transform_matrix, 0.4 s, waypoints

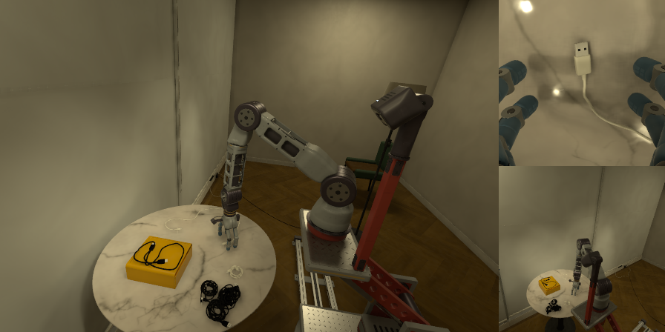R 651 -94 30, 1 3 -100, 56 -83 -2, 93, tips 18 -56 147, 18 53 147, -18 53 147, -18 -52 147. Base. Camera 499 826 835, 8 -92 -39, -99 -13 9
matrix: 0.832 0.555 0.006 0.651 0.555 -0.831 0.034 -0.094 0.024 -0.025 -0.999 0.030; gripper: 0.093; thumb: 0.018 -0.056 0.147; index: 0.018 0.053 0.147; middle: -0.018 0.053 0.147; ring: -0.018 -0.052 0.147
base: 0.000 0.000 0.000

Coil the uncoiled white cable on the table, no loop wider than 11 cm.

matrix: 0.824 0.566 0.006 0.651 0.566 -0.824 0.034 -0.093 0.024 -0.025 -0.999 0.028; gripper: 0.067; thumb: 0.018 -0.045 0.147; index: 0.018 0.036 0.147; middle: -0.018 0.036 0.147; ring: -0.018 -0.034 0.147
